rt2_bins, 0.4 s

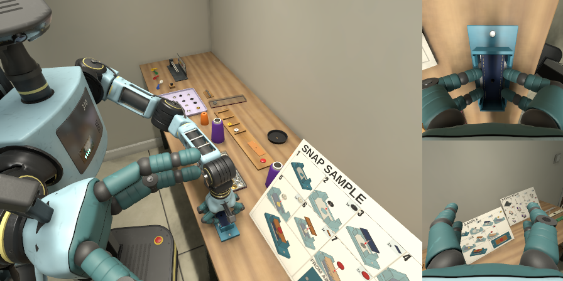R 408 -394 491, 100 -3 -7, -4 -97 -22, 112, tips 19 -66 131, 19 66 131, -19 66 131, -19 -66 131. L 459 -95 7, 0 1 -100, -96 -29 0, 27, tips 19 22 109, 19 -22 109, -19 -22 109, -19 22 109. Base. Camera 433 -515 703, 2 75 -66, 100 -6 -4

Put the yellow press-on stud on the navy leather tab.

0 128 128 128 128 128 128 0 128 128 128 128 128 128 128 128 128 128 128 128 128 130 140 128 127 128 196 128 128 128 128 129 128 128 129 128 128 127 128 128 128 128
